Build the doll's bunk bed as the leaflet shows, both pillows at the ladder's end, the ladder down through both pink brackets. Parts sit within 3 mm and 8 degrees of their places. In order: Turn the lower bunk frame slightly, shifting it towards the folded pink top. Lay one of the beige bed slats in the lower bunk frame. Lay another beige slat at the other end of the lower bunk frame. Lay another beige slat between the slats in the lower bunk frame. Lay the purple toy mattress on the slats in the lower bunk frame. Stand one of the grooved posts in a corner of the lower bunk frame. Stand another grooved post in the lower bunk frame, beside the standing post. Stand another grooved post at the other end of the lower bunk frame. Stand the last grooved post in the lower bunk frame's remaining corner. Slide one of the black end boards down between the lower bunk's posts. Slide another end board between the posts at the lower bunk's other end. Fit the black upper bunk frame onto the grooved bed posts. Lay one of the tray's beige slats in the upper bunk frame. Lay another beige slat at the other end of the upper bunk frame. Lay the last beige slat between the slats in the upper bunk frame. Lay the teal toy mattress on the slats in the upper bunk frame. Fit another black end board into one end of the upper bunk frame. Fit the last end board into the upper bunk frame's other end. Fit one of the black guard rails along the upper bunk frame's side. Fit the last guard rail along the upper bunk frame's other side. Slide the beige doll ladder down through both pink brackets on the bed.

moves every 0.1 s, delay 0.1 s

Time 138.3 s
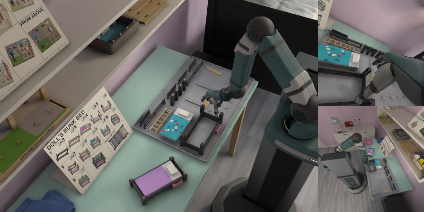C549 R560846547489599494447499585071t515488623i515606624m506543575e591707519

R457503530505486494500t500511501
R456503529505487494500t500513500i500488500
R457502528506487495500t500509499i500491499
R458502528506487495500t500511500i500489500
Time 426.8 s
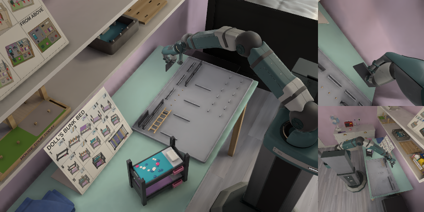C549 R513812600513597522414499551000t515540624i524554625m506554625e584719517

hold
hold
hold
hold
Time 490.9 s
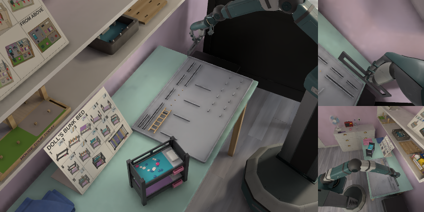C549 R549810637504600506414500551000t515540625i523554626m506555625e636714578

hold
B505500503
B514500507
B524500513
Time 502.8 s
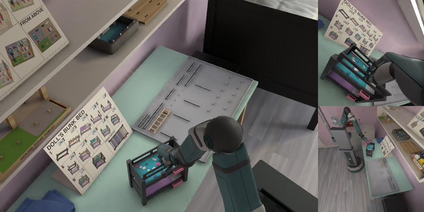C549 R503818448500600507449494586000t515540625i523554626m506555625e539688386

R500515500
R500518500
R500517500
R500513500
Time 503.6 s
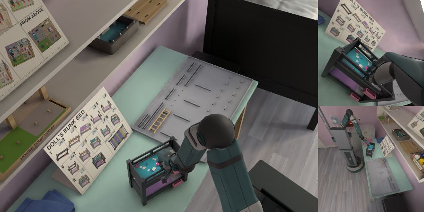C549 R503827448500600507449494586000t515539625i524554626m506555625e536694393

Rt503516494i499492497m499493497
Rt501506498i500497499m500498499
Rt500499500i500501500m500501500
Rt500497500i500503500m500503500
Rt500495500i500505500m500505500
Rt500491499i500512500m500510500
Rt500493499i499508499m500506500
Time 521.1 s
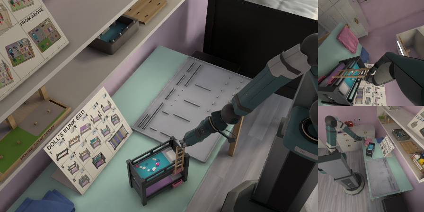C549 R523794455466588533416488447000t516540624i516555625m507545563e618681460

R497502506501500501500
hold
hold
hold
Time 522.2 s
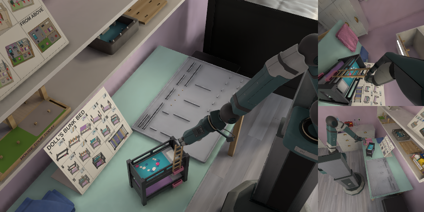C549 R522794456465587534416487447000t516540624i516555625m507545563e617681461

R500500499502498498500
R500500499503497497500
R499501500503497497500
R499502500502498498500
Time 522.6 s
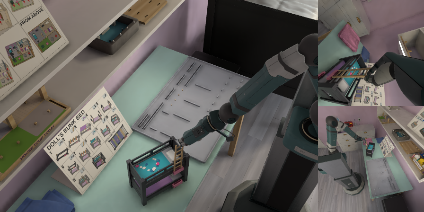C549 R522794456467587536418492444000t516540624i516555625m507545563e617681460

R500503500
R501504500
R500504500
hold
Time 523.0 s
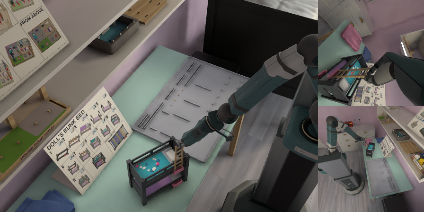C549 R522796456468587537418494443000t516540624i516555625m507545563e616682460

Rt501515495i503484494
hold
hold
R501509500
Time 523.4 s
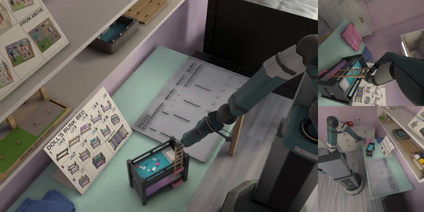C549 R522796456468587537418494443000t516540624i518555626m507545563e616682460

R501517500
R500521500
R500521500500500501500
R500521500
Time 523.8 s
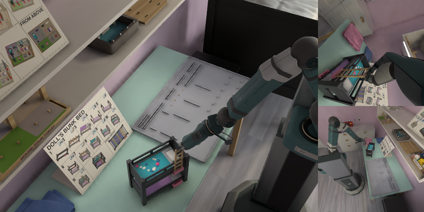C549 R522803456468587537418494443000t516540625i518555626m507545563e609685460

R500521499
R500522499
R500522499
R500522500
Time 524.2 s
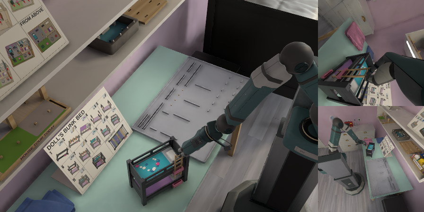C549 R522813456467587537418493443000t516540625i518555626m507545563e602690459

R500522500
R500519500
R500514499
R501508499
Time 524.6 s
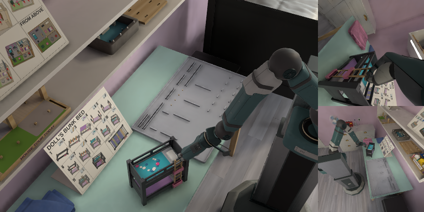C549 R522821456467587537418493443000t516540625i518555626m507545563e596695459

hold
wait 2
R500500500
R501501501
R501503501
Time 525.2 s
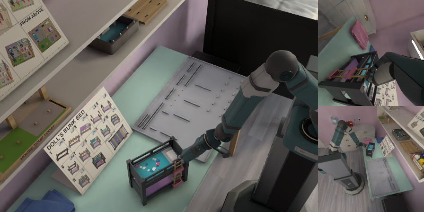C549 R522823456467587537418493443000t516540625i518555626m507545563e595696459

R500504500
R500504499
R500504500
R500502500
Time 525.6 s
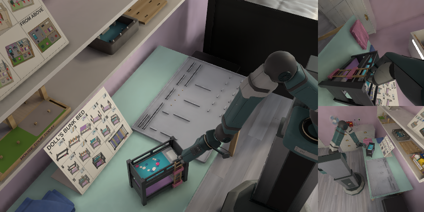C549 R522824456467587537418493443000t516540624i518555626m507545563e594697459

Rt503514495
hold
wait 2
R500501499
R500503499
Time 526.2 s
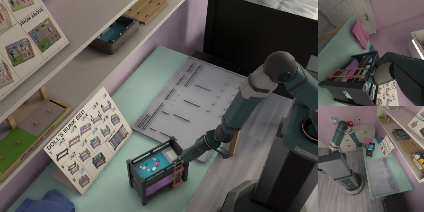C549 R522824456467587537418493443000t516540624i518555626m507545563e594697459

R500506499
hold
R500506499500500499500
hold
hold
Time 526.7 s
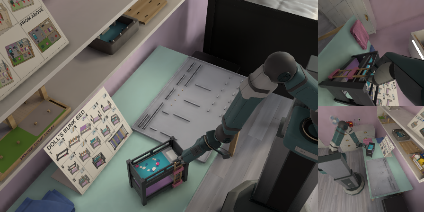C549 R522824456467587537418493443000t515541624i518556626m507545563e594697459

R499503499
R499501499
R500500499
R500501499i501483493
hold
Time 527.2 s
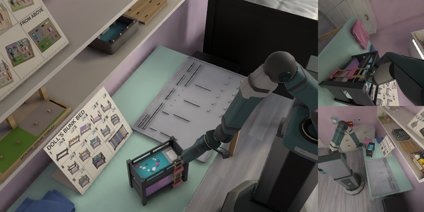C549 R522824456467587537418493443000t517540624i518556626m507545563e594697459

hold
R500501499t502511496i502487495
Rt501504499i501496499
Rt500499500i500501500
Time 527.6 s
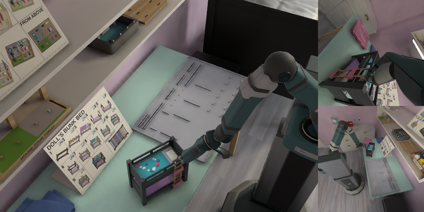C549 R522824456467587537418493443000t516540624i516555626m507545563e594697459

Rt500497500i499503500
Rt500495500i499505500
Rt500491500i499506499m500499505
Rt500491500m500499504
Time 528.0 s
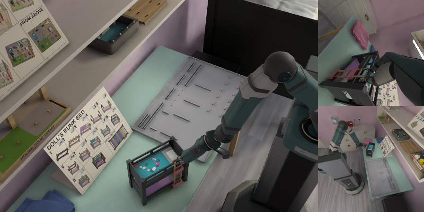C549 R522824456467587536418493443000t515538624i516560626m507545563e594697459

R500500500t500492500i500502500m500499507
R500498500t499494500
R500490500i500499500m500501504
R502481501t499496500i500500499m500501503
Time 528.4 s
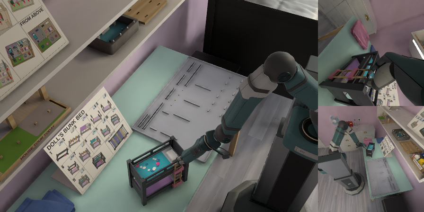C549 R522824456467587536418493443009t515530624i515563626m507543570e595696459

R505473501t500498500
R508469501t500497500i500506500m499500502
R516470501
R523473501t500495500i500508500m500499501
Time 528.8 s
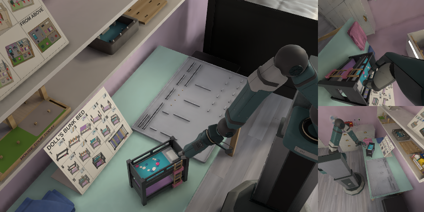C549 R525812456467587536418493443014t515526624i515565625m506544573e606687460

R527475502t500494500i499507500m500499501
R528476502i499506500
R528476502t500492500i499508500
R526477502i500507500
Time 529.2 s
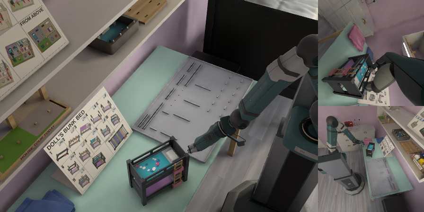C549 R537801457467587536418493442023t515520624i515573625m506543574e623679461

R516486502i500505500
hold
hold
R499500500
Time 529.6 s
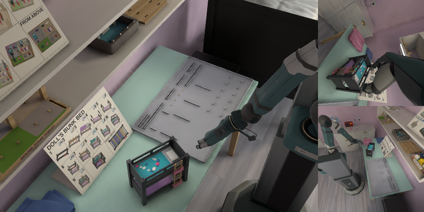C549 R542796457467587536418493443031t515515624i515579625m506543574e629677461

R501499500500500500500
hold
hold
hold
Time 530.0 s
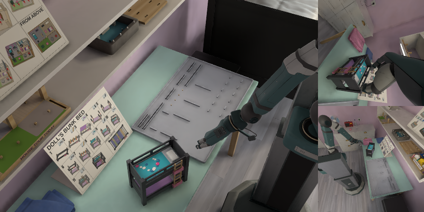C549 R542796457467587536418493443032t515515624i515579625m506543574e630677461

hold
R500500500
hold
hold
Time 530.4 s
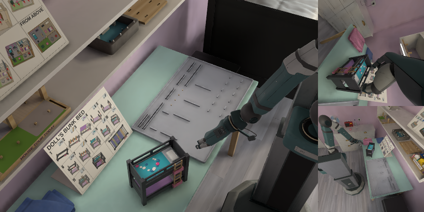C549 R542796457467587536418493443032t515515624i515579625m506543574e629677461

hold
hold
hold
hold
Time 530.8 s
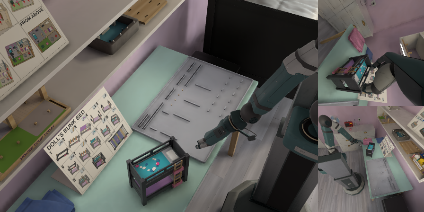C549 R542796457467587536418493443032t515515624i515579625m506543574e629677461

hold
hold
hold
hold
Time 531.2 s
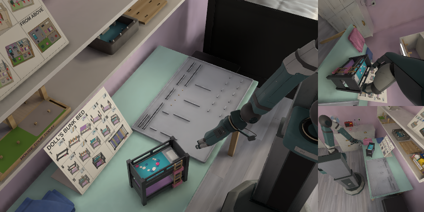C549 R542796457467587536418493443032t515515624i515579625m506543574e629677461

done
